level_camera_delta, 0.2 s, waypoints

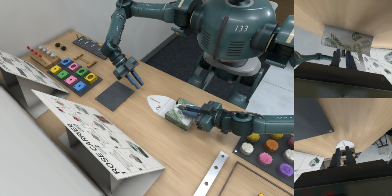R -93 601 595, 56 69 -46, 64 -1 77, 17. L 103 602 436, -71 38 59, -64 0 -77, 18. Base. Camera 659, -7 76 65, 100 9 0

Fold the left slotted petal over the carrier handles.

R500500500 L499500501500500500500
